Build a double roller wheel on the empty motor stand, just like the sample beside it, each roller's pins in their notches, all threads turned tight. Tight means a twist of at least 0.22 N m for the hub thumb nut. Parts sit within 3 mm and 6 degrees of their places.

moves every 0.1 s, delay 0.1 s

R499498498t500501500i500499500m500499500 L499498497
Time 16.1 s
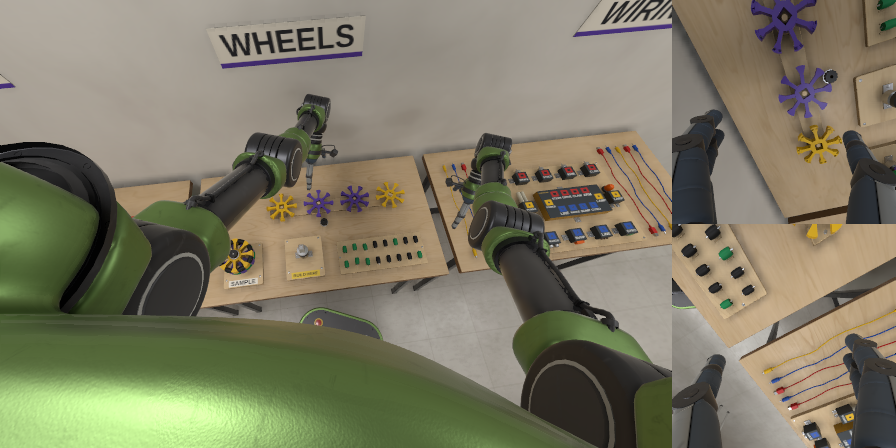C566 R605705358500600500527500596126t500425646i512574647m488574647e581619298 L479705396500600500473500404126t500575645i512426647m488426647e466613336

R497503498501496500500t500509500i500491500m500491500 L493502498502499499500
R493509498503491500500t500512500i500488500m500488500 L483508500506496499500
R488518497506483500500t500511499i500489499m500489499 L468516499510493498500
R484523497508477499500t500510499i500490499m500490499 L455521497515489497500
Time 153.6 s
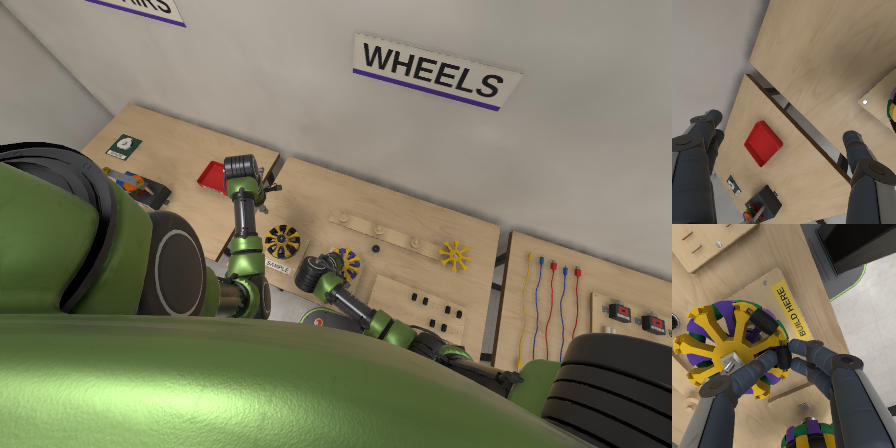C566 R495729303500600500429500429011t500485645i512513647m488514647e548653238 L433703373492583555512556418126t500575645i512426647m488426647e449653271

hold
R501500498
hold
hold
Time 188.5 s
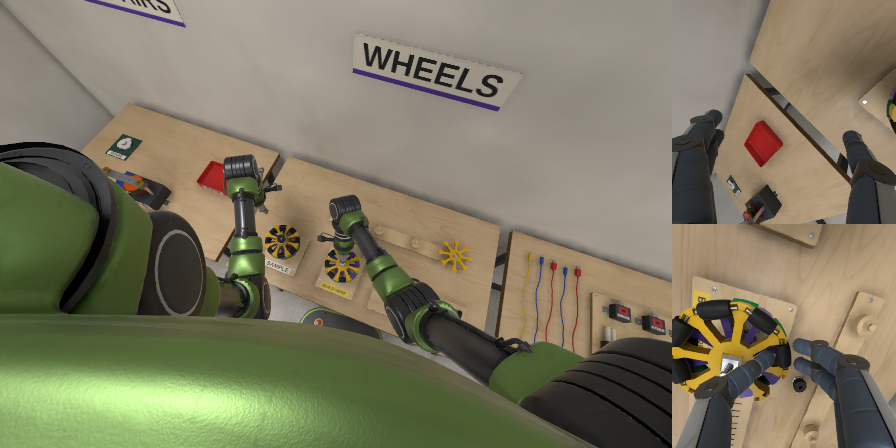C566 R505729327500599511502489599020t500481645i512518647m488518647e541646263 L433703372492583555512556418126t500575645i512426647m488426647e448653270

R519482483508511500500
R536485472504522500500
R550492462500530500500
R555498459497534501500
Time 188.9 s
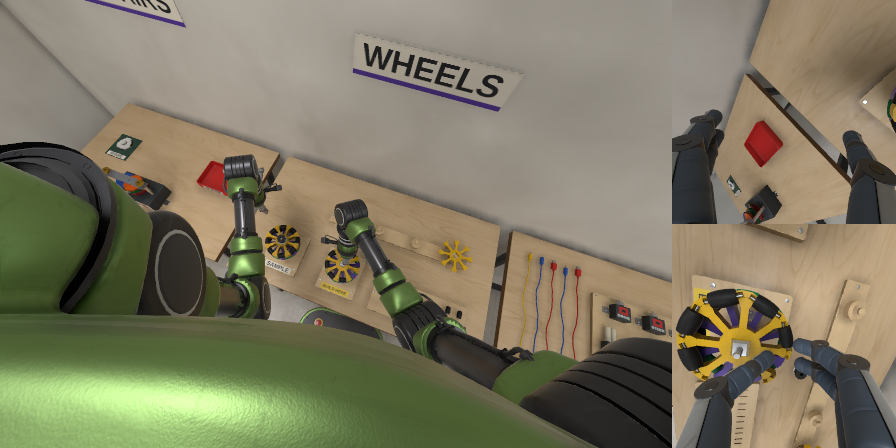C566 R511723323502598518513482597021t500481645i512518647m488518647e547650252 L433703372492583555512556418126t500575645i512426647m488426647e449653270

R556503458494535502500
R556507459493535504500
R555510459493534504500
R555513458495534504500
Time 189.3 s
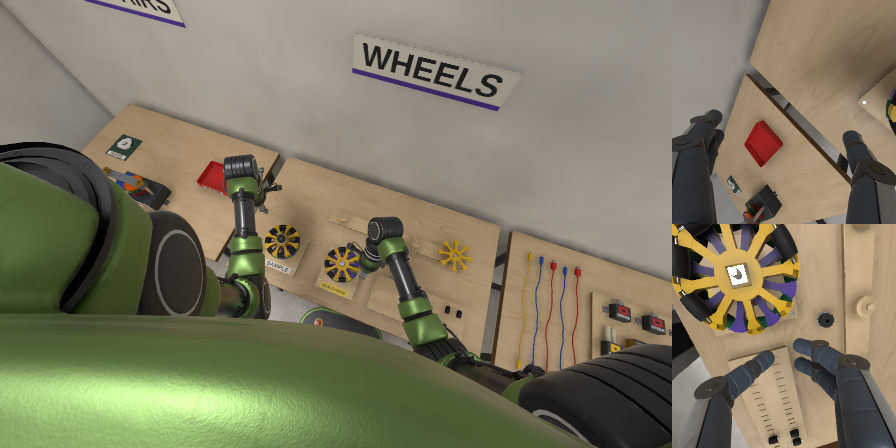C566 R530724309505599511552488585021t500481645i512518647m488518647e555653235 L433703373492583556512556418126t500575645i512426647m488426647e448653271

R556514457496534503500
R556515457498535502500
R556515457499535501500
R556516457499535500500
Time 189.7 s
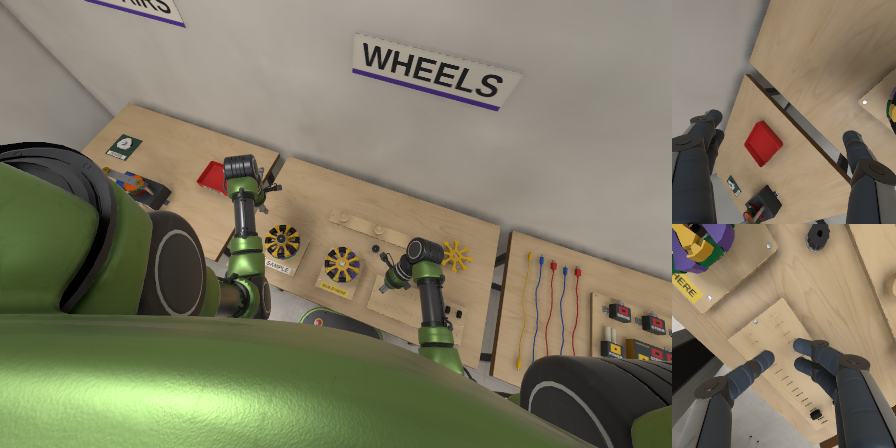C566 R550728294503600503582495556021t500481645i512518647m488518647e554652219 L433703373492583556512556418126t500575645i512426647m488426647e448653271

R556516458499534500500
R556516458499534501500
R557516458499534501500
R557516457499535501500
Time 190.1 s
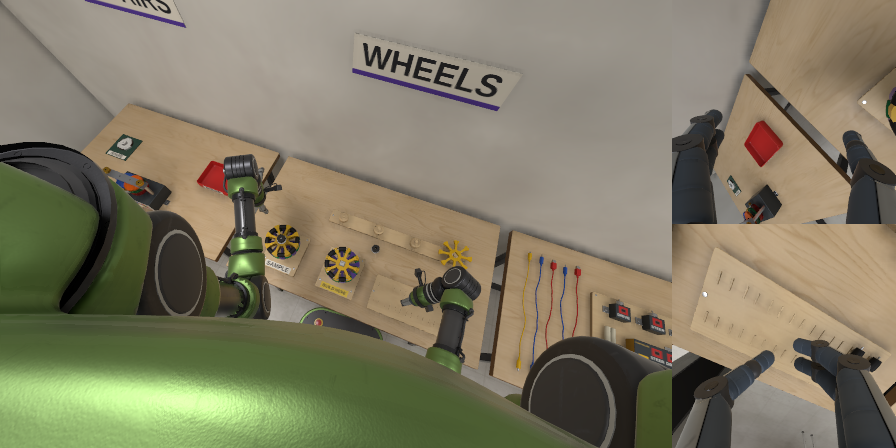C566 R569734280502600501598498517021t500481645i512518647m488518647e544650212 L433703373492583556512556418126t500575645i512426647m488426647e448653271

R556515458500534500500
R552515461500532500500
R540518470500524500500
R526519480499515500500
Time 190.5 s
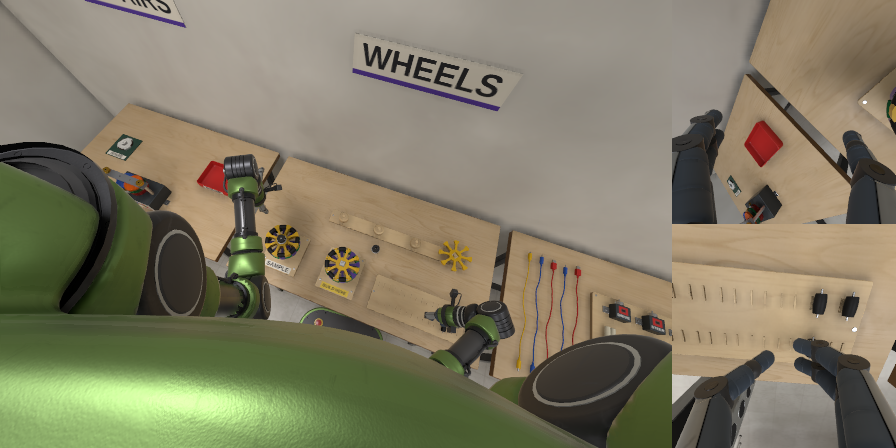C566 R588739265500600501597500476021t500481645i512518647m488518647e537651221 L433703373492583556512556418126t500575645i512426647m488426647e448653271

R513515490
hold
hold
R500499499500500499500
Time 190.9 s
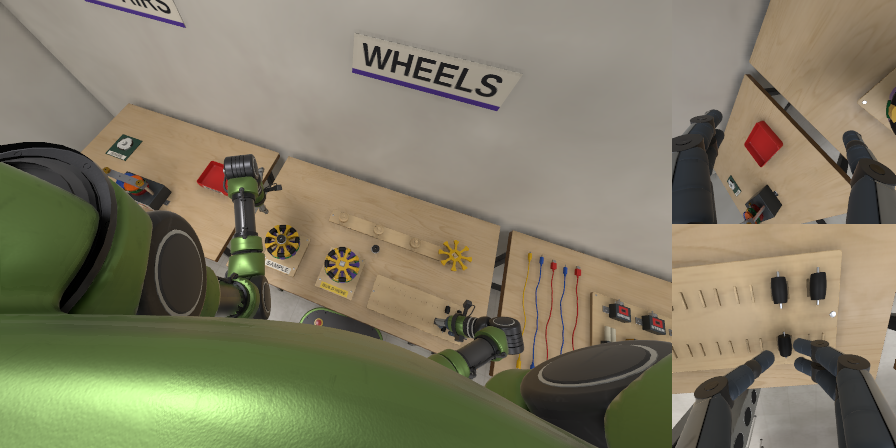C566 R595745260499600500593501463021t500481645i512518647m488518647e539652225 L433703373492583556512556418126t500575645i512426647m488426647e448653271

hold
hold
R501506501t500498500i500502499m500502500
R502512501
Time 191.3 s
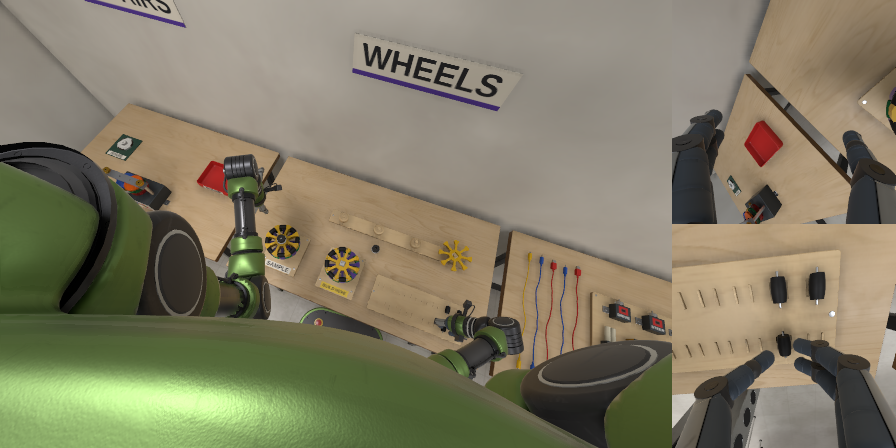C566 R595745260500600500593500463021t500481645i512518647m488518647e539652225 L433703373492583556512556418126t500575645i512426647m488426647e448653271

R502515501i500502500m500502500
R501514500t500499500
R500509500
R500504499
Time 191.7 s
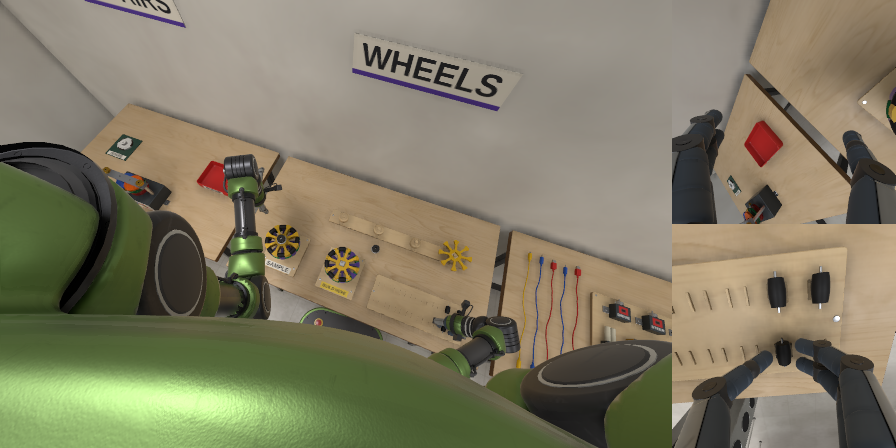C566 R595749261500600500593500463024t500479645i512520647m488520647e542652226 L433703373492583555512556418126t500575645i512426647m488426647e448653271

hold
hold
hold
Rt500504500i500495500m500495500
hold
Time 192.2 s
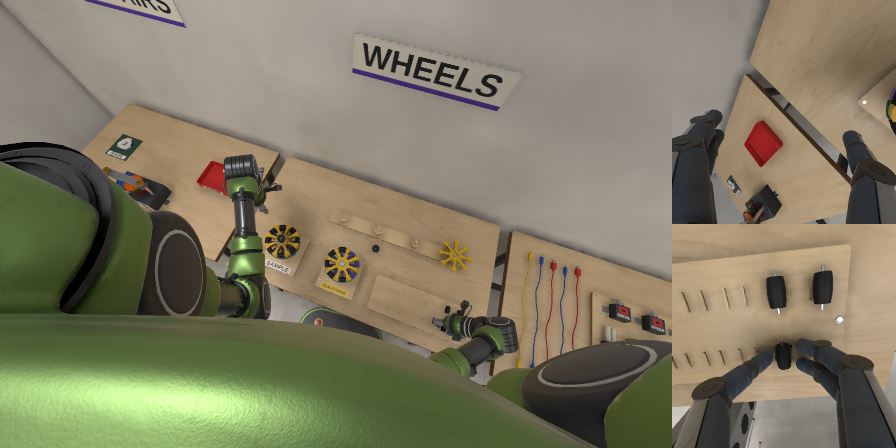C566 R596750261500600500593500463025t500479645i512521647m488520647e542652226 L433703373492583556512556418126t500575645i512426647m488426647e448653271

Rt500504500i500495500m500495500
Rt500504500i500495500m500495500
Rt500504500i500495500m500495500
Rt500499500i500494500m500495500
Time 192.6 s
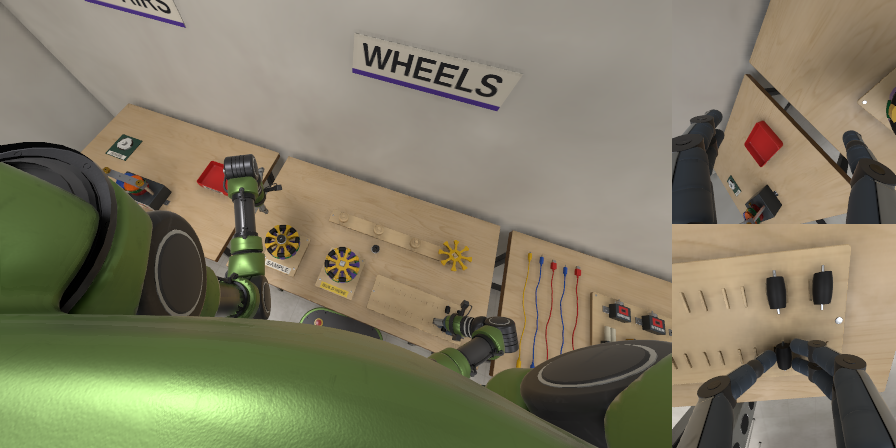C566 R596750261500600500593500463014t500483645i512515647m488515647e542652226 L433703373492583556512556418126t500575645i512426647m488426647e448653271

Rt500502499i500498499m500498499
Rt500506498i500497498m500496498
Rt500510496i500496497m500495497
Ri500495498
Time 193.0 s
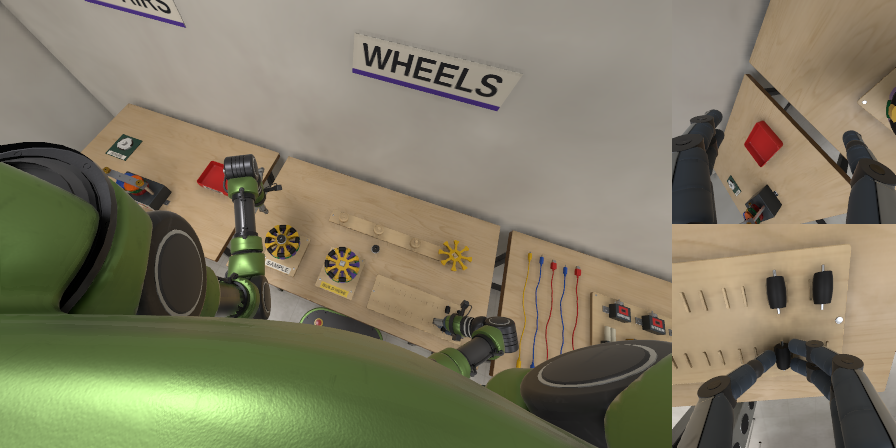C566 R596750261500600500593500463013t500484645i512513647m488513647e542652226 L433703373492583556512556418126t500575645i512426647m488426647e448653271

R499494501500499500500i500494498m500494498
R496482502500498500500
R485474511499494500500i500493498
R469473523498488501500t500507498
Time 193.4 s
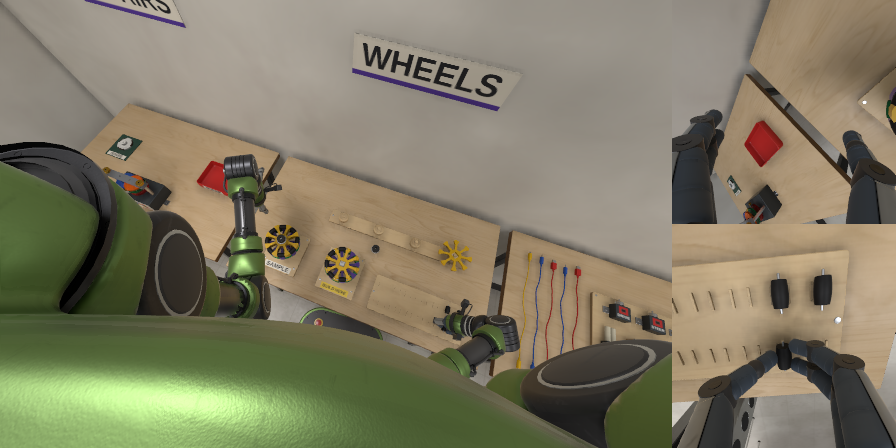C566 R595747262500600500593500464012t500485644i512514646m488514647e541652226 L433703373492583556512556418126t500575645i512426647m488426647e448653271

R455476534497482501500
R448477540497479501500
R445478542496478501500
R445479543496477501500
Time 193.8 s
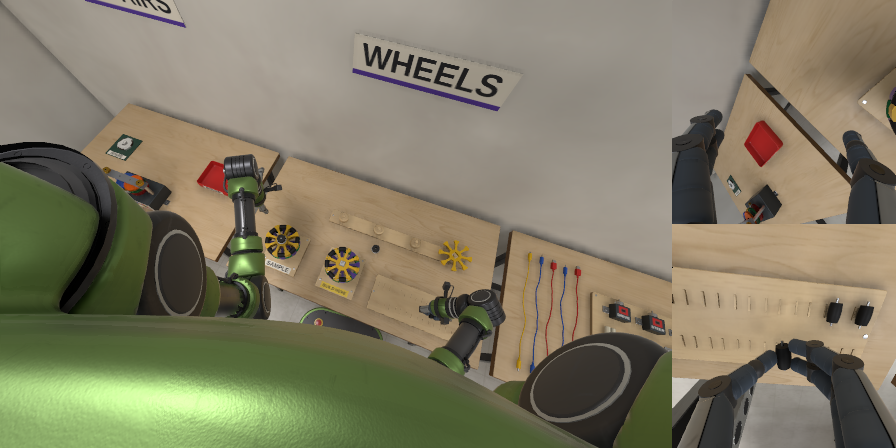C566 R580738274500600496599499485012t500484645i512513647m488513647e540651218 L433703373492583556512556418126t500575645i512426647m488426647e448653271

R444479543497477501500
R444479543497477501500
R443479543497478501500
R444479543496478501500
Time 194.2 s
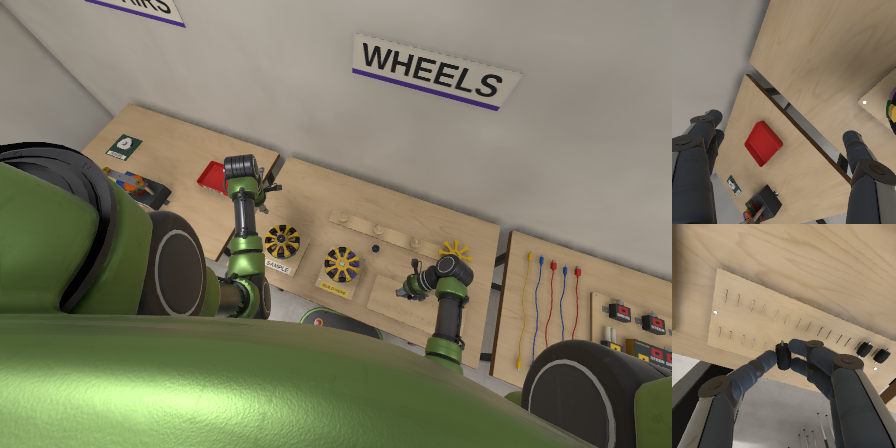C566 R560731289503600491599499513012t500484645i512513647m488513647e549652216 L433703373492583556512556418126t500575645i512426647m488426647e448653271

R443480543496477500500
R443481544496477500500
R442484544496477500500
R442487544496477499500
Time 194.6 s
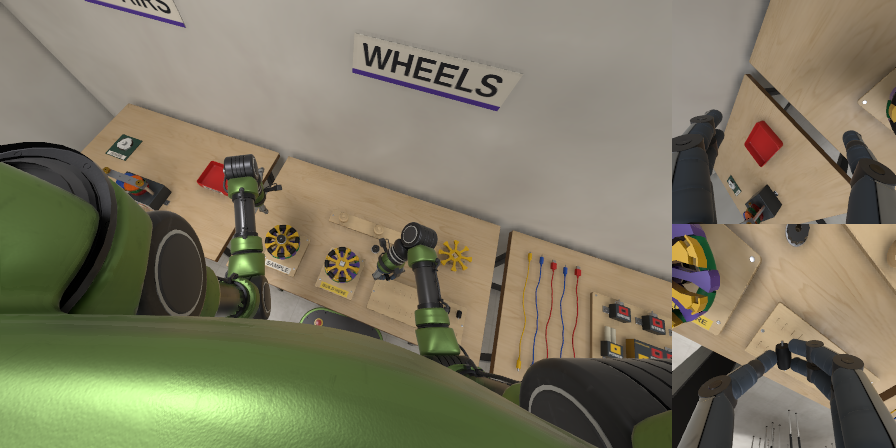C566 R541724304507599487592499539012t500484645i512513647m488513647e556653230 L433703373492583555512556418126t500575645i512426647m488426647e448653271

R442491544497477499500
R443494543497477499500
R452501536498481499500
R467509525498487499500
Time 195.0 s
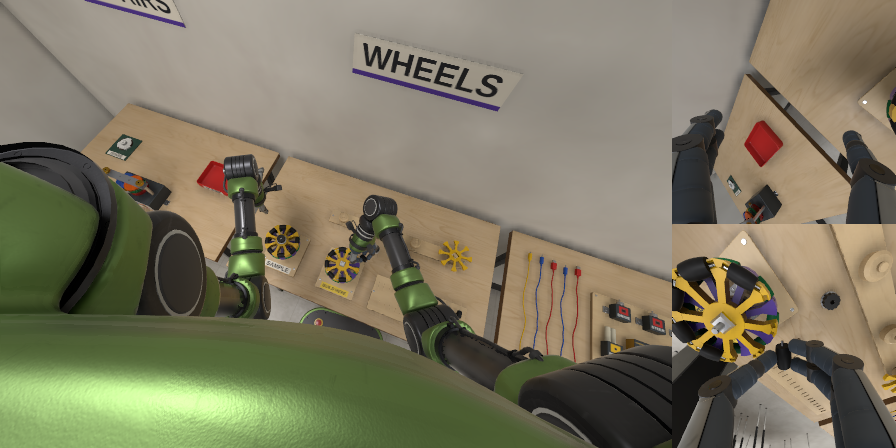C566 R521722319513598485577500563012t500484645i512513647m488513647e550650253 L433703372492583555512556418126t500575645i512426647m488426647e448653270

R483513512499493500500
R493509504
hold
hold
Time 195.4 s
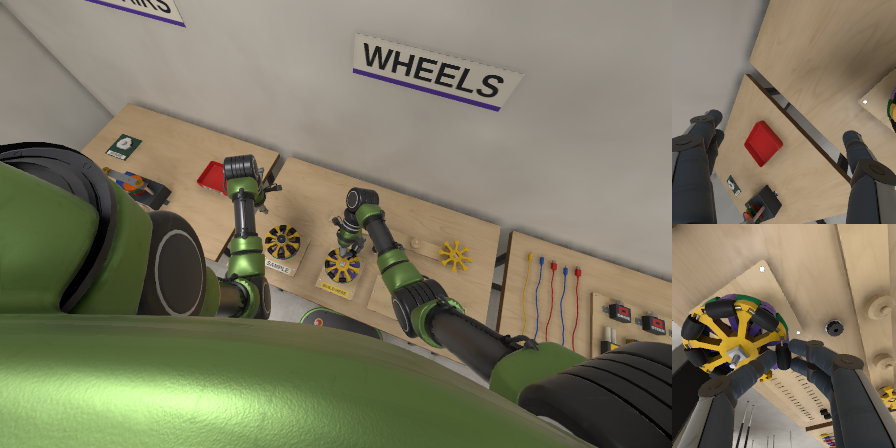C566 R514725324515598485571500570012t500484645i512513647m488513647e545646265 L433703372492583555512556418126t500575645i512426647m488426647e449653270

R501499499501500500500
hold
hold
R501500499500499500500
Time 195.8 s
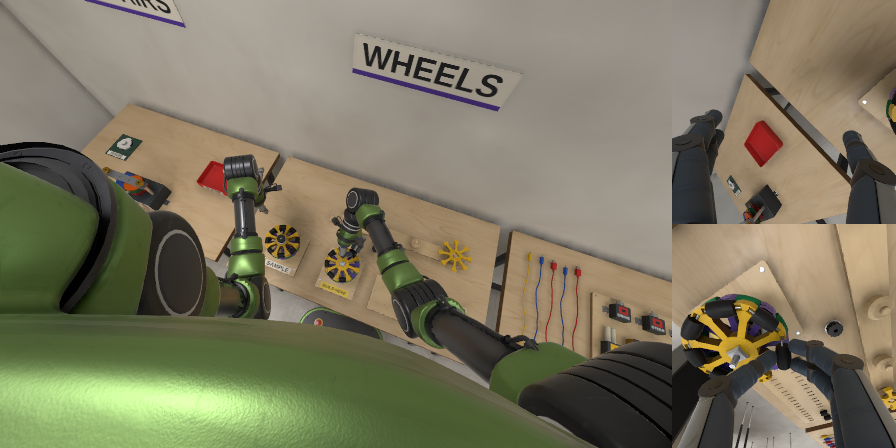C566 R514725324515598485571500570012t500484645i512513647m488513647e544646266 L433703372492583556512556418126t500575645i512426647m488426647e448653270

R502501499
R502503498500498500500
R502504498
R501504499
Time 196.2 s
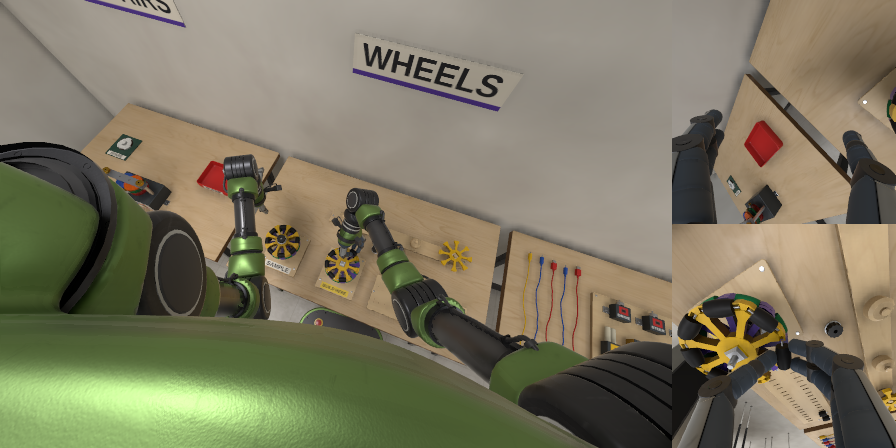C566 R515726324515598485570500571012t500484645i512513647m488513647e544646266 L433703372492583556512556418126t500575645i512426647m488426647e448653270

R500503500
R499502500502500502500
R500502499505500505500
R502503497507500507500
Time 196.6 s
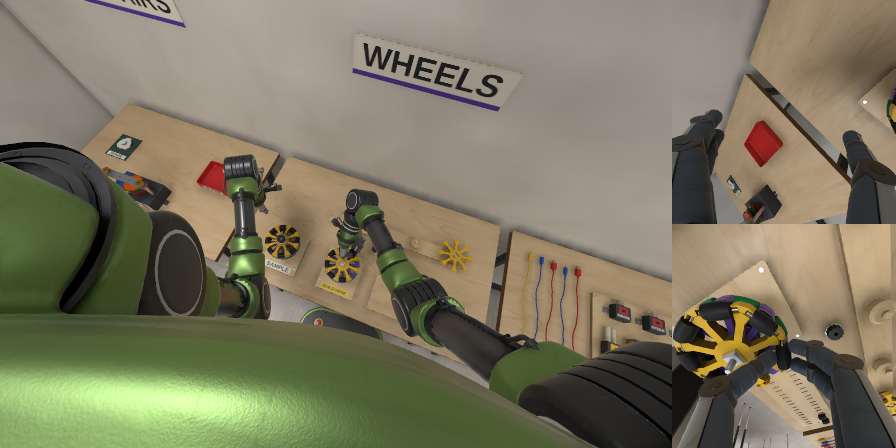C566 R514727324514598487570500572012t500484645i512513647m488513647e544646266 L433703372492583555512556418126t500575645i512426647m488426647e448653270

R503503496508500508500
R503503496508500508500
R503503497508500508500
R502503498507500507500
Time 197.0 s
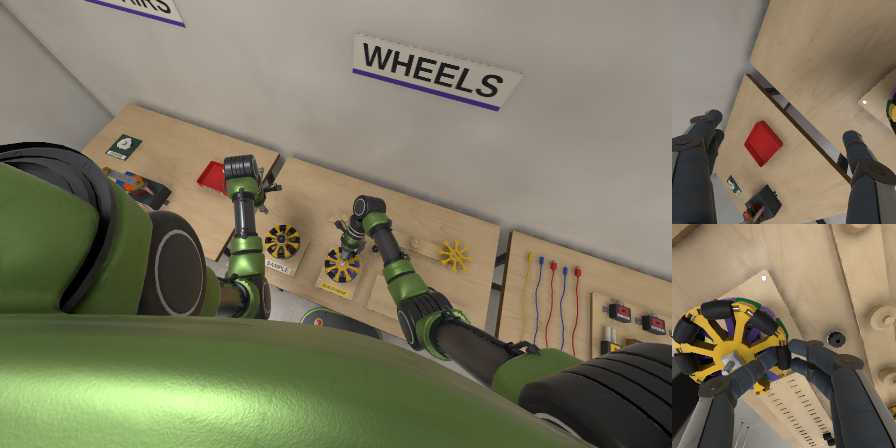C566 R515729324505600496570500571012t500484645i512513647m488513647e547649260 L433703372492583556512556418126t500575645i512426647m488426647e448653270

hold
hold
hold
hold
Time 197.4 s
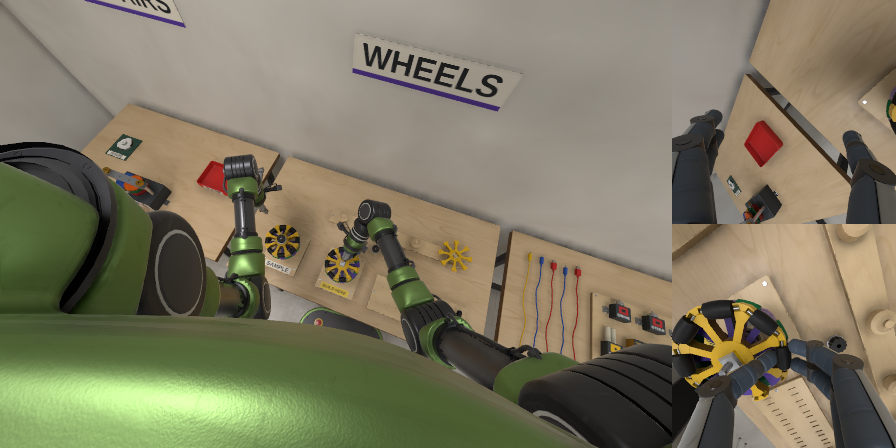C566 R515729324500600501570500571012t500484645i512513647m488513647e549650255 L433703372492583556512556418126t500575645i512426647m488426647e448653270

Rt500504499i500497499m500497499
Rt500500501i500499500m500499500
Rt500499500i500502500m500502500
Rt500498500i500503500m500503500
Rt500498499i500503500m500503500
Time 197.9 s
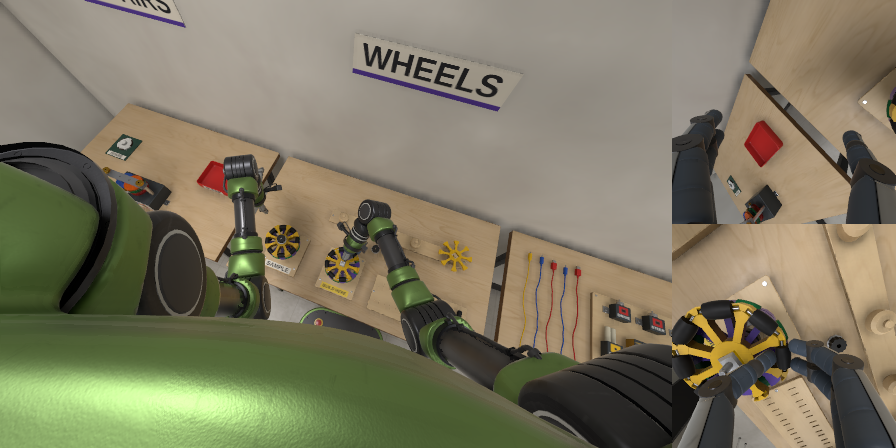C566 R515729324500600501570500571014t500483646i512514647m488514647e549650255 L433703372492583556512556418126t500575645i512426647m488426647e448653270

hold
Ri500502500m500502500
Ri500502500
R502493498
R504483497500502500500m500501500
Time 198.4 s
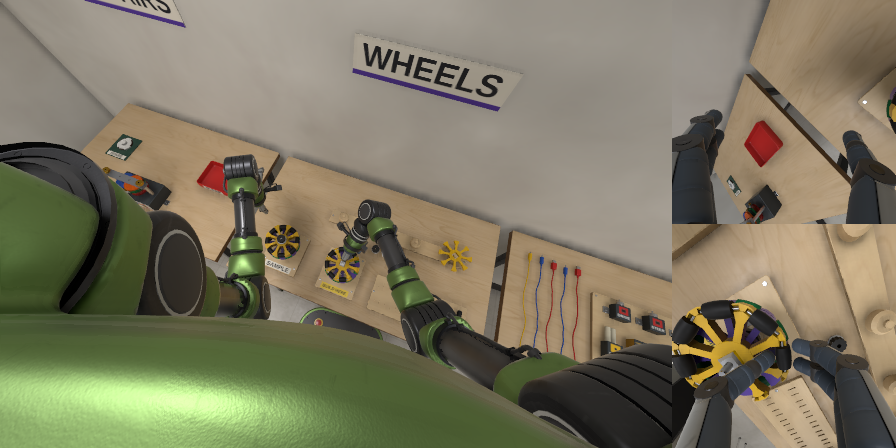C566 R515729324500600501570500571019t500481645i512517647m488517647e549650255 L433703372492583555512556418126t500575645i512426647m488426647e448653270

R516479490500506500500
R533483480500513499500
R549492471501519499500
R558499466501522499500t500500501
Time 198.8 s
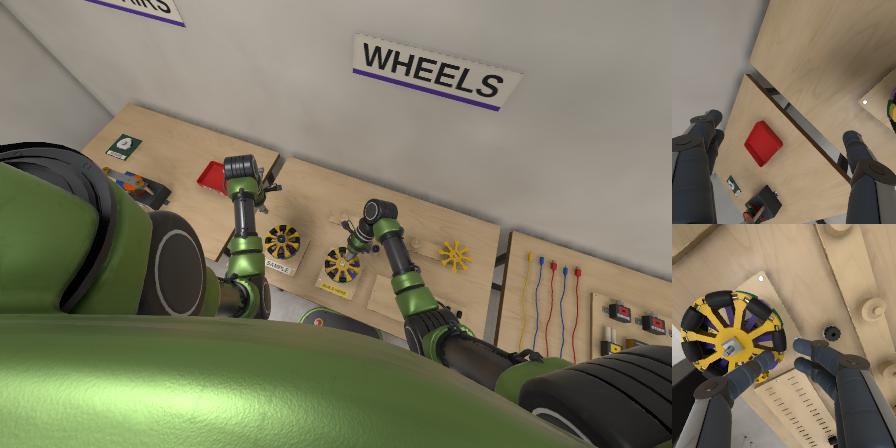C566 R520724321500600501575500567020t500481645i512518647m488518647e552651249 L433703372492583555512556418126t500575645i512426647m488426647e448653270

R561505465501523499500
R561509465500524498500
R560512466500524498500
R560514467500524498500
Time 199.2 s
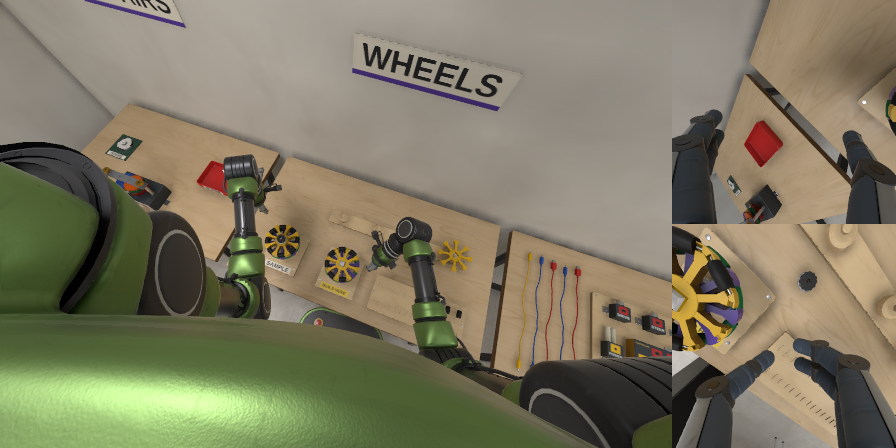C566 R540725310501600501590499544020t500481646i512518647m488518647e555653232 L433703373492583556512556418126t500575645i512426647m488426647e448653271

R560516466500523498500
R560517466500523497500
R559517466500523497500
R559517466500523497500
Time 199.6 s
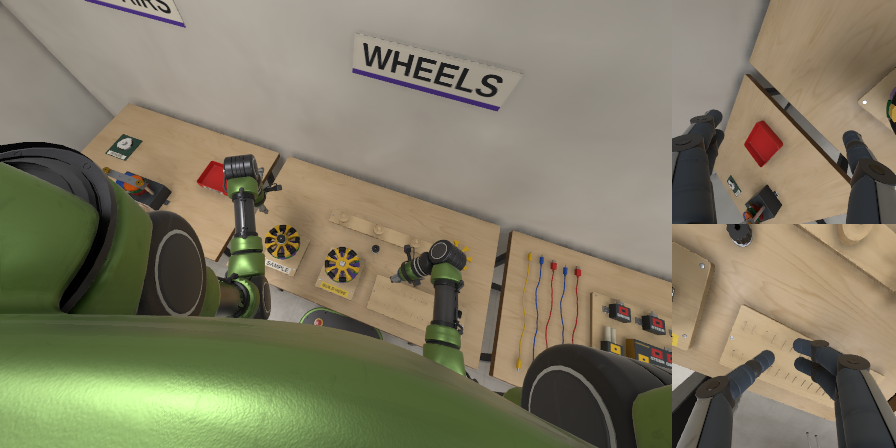C566 R562730298503600501599497516020t500481646i512518647m488518647e552652221 L433703373492583556512556418126t500575645i512426647m488426647e448653271

R560517467500523498500
R560518466500523498500
R559517467500523498500
R557517468499522497500
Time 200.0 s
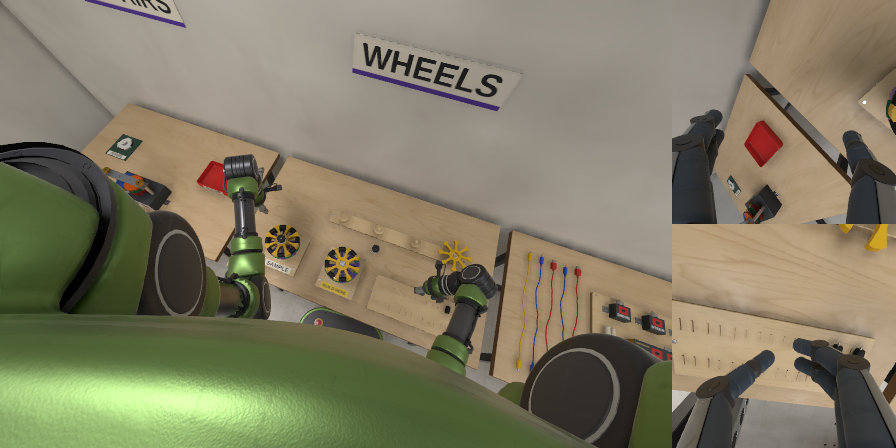C566 R582736287504600500599496488020t500481646i512518647m488518647e546652220 L433703373492583556512556418126t500575645i512426647m488426647e448653271

R548517473499519497500
R534520482499513498500
R519517490499507499500
R509511496
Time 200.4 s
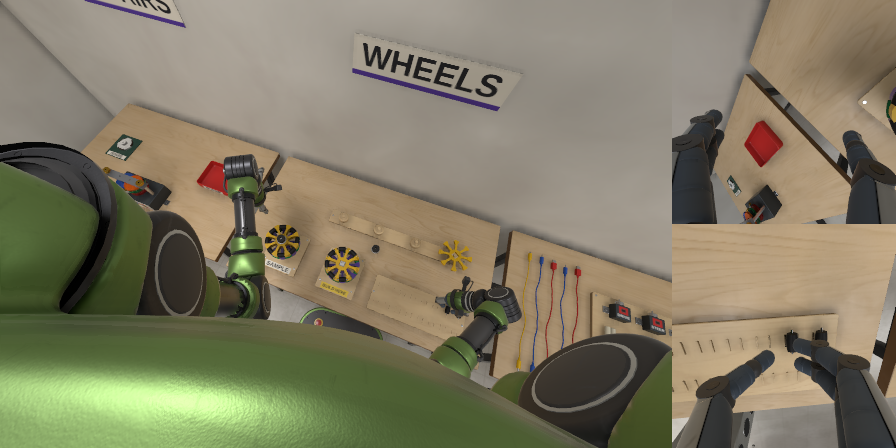C566 R599742277506600498593494465020t500481646i512518647m488518647e547653226 L433703373492583556512556418126t500575645i512426647m488426647e448653271

R503504498
hold
hold
hold
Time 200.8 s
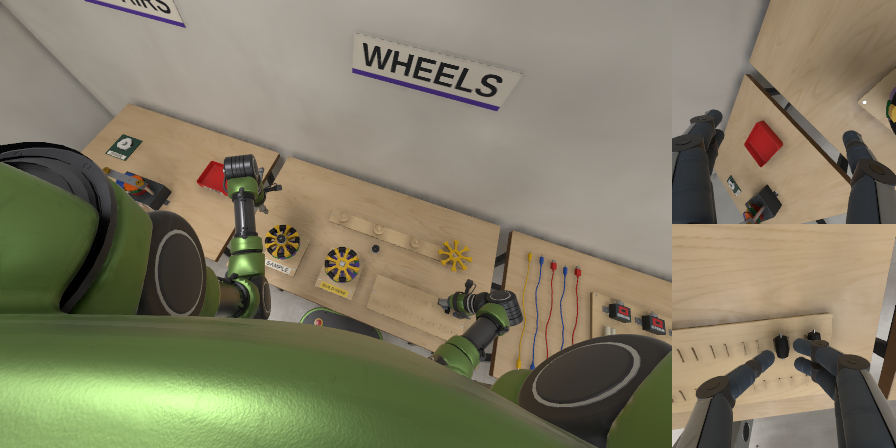C566 R601745276506600497593493463020t500481646i512518647m488518647e549653227 L433703373492583556512556418126t500575645i512426647m488426647e448653271

hold
hold
R500500500
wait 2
R499505500t500497500i500502500m500502500
R499510501
R499514501
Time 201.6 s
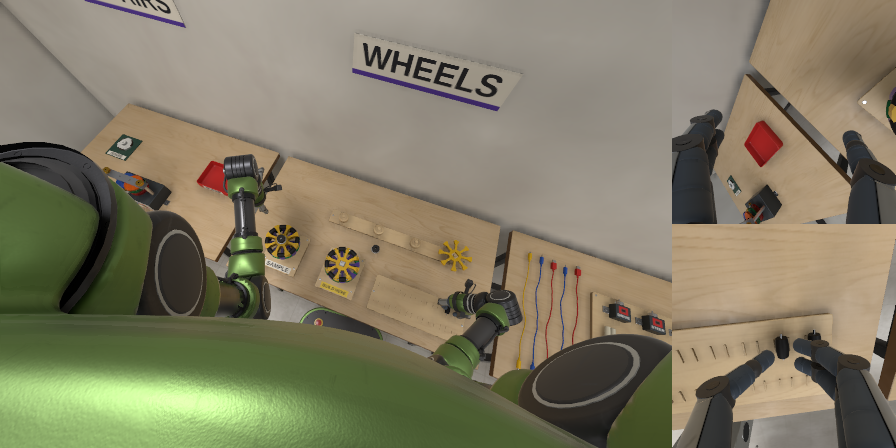C566 R601745276506600497593493463021t500480646i512519647m488519647e549653227 L433703373492583556512556418126t500575645i512426647m488426647e448653271

R500513500
R500509499
R500504499
hold
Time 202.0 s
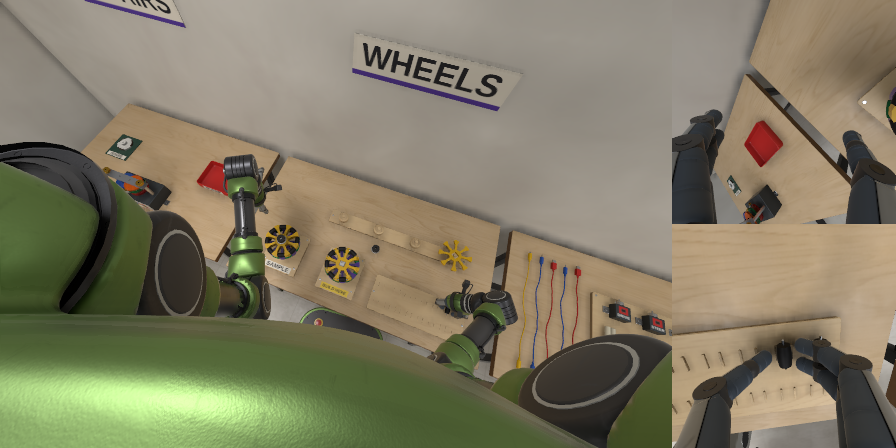C566 R601750277506600497593493463025t500478646i512520647m488520647e551653229 L433703373492583556512556418126t500575645i512426647m488426647e448653271

hold
Rt500505500i500495500m500495500
Rt500506500i500494500
Rt500506500i500494500m500494500
Rt500506500i500494500m500494500
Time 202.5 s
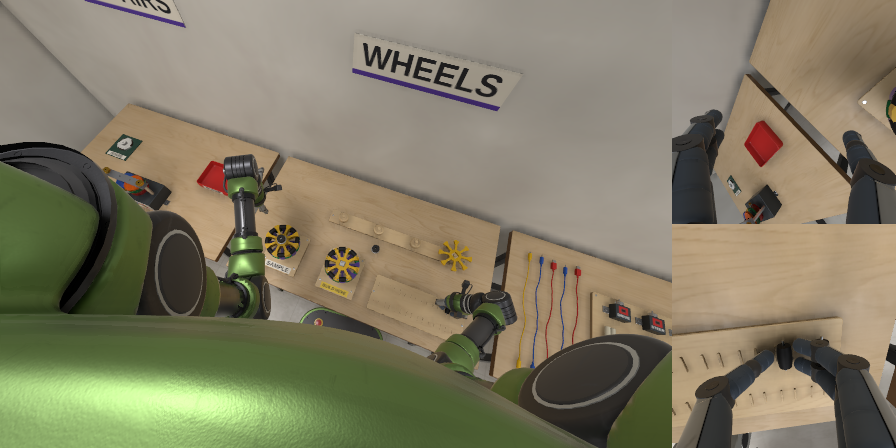C566 R601750277506600497593493463018t500482646i512517647m488517647e551653229 L433703373492583556512556418126t500575645i512426647m488426647e448653271

Rt500504500i500494500m500494500
R500500499t500503499i500497499m500498499
Rt500507497i500495498m500496498
Rt500510495i500493496m500494496
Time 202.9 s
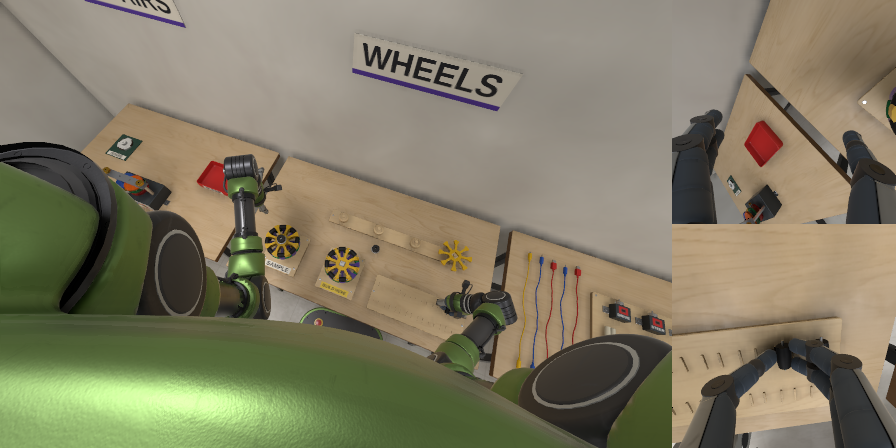C566 R601750277506600497593493463013t500484647i512514648m488514648e551653229 L433703373492583556512556418126t500575645i512426647m488426647e448653271

R499498499m500493497
R497488501
R491478504500499500500
R474474512499496501500
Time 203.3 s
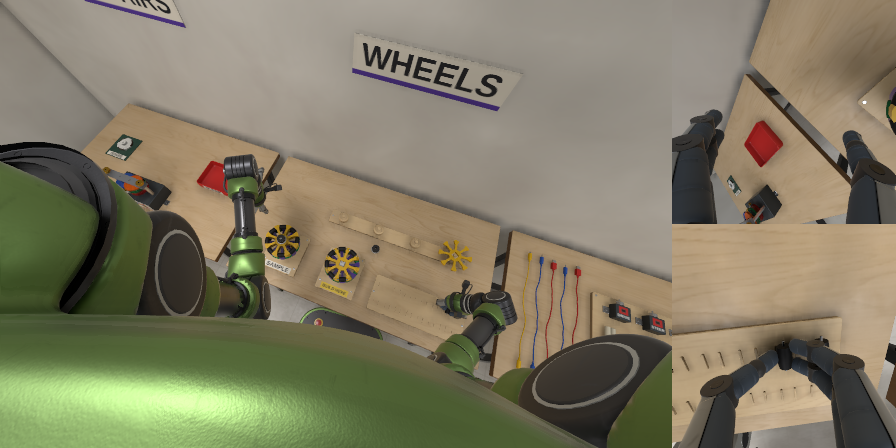C566 R601749277506600497593493463012t500486645i512514647m488515647e550653228 L433703373492583555512556418126t500575645i512426647m488426647e448653271

R456476520497494502500
R442479525496492503500
R437481528496492503500
R436482529497492503500
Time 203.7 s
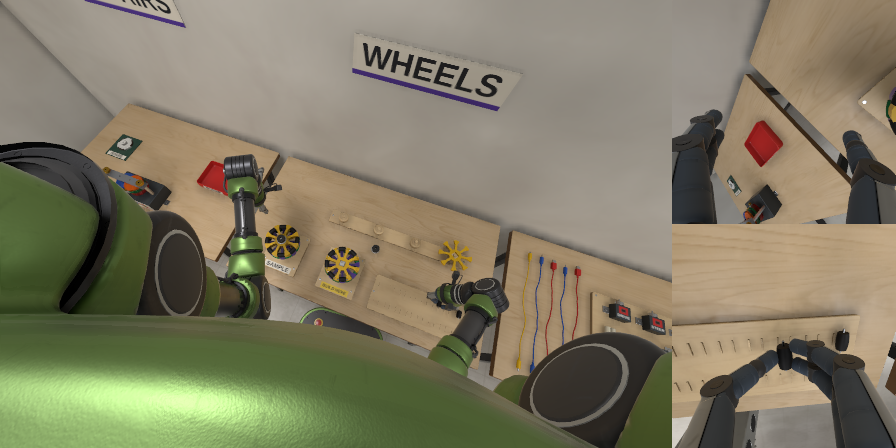C566 R588741283505600495595493469012t500486645i512514647m488515647e547652222 L433703373492583556512556418126t500575645i512426647m488426647e448653271

R435482530497492504500
R435482530497492504500
R435481530496492504500
R435482529496491503500
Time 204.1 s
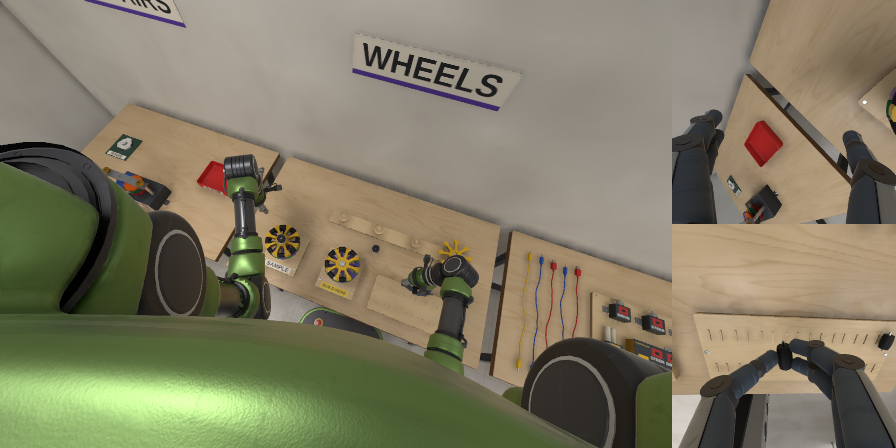C566 R566734293503599490598495479012t500486645i512514647m488515647e550652219 L433703373492583556512556418126t500575645i512426647m488426647e448653271

R435481530496491503500
R435482530496492503500
R435481531496492504500t500507498i500492497m500492497
R437482530496492503500
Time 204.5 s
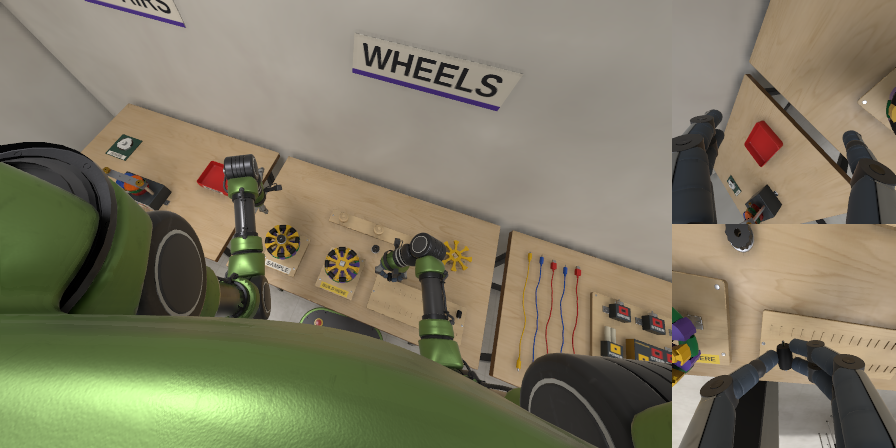C566 R543728304502599485599497490012t500486645i512514647m488515647e555653226 L433703373492583556512556418126t500575645i512426647m488426647e448653271

R441484528496492503500
R454495521497494502500
R470505513498496502500
R486508506
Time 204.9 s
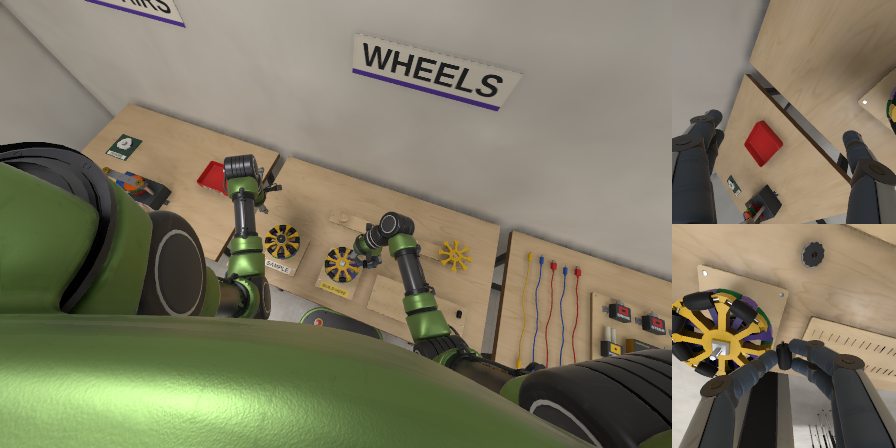C566 R523723313501598480600499499012t500485645i512514647m488514646e554653240 L433703372492583555512556418126t500575645i512426647m488426647e448653270

hold
hold
hold
hold
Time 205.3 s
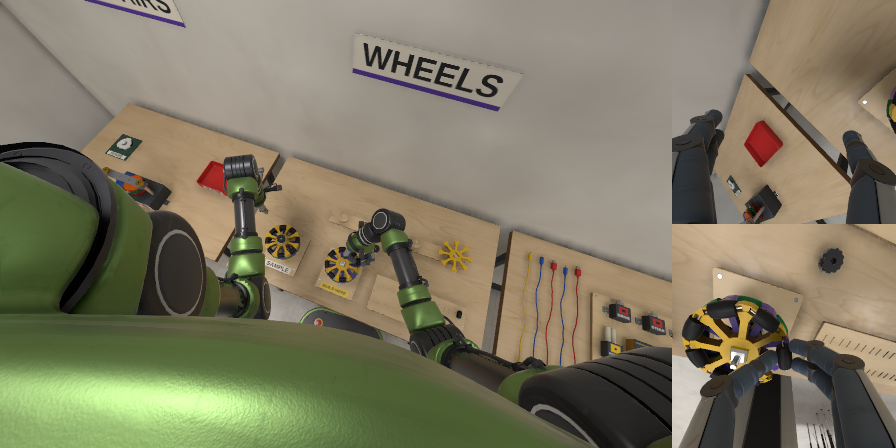C566 R519725315501598479600500501012t500485645i512514647m488514646e553652243 L433703372492583556512556418126t500575645i512426647m488426647e448653270

R500500499
R500501498
R500501497501501500500
R500502497
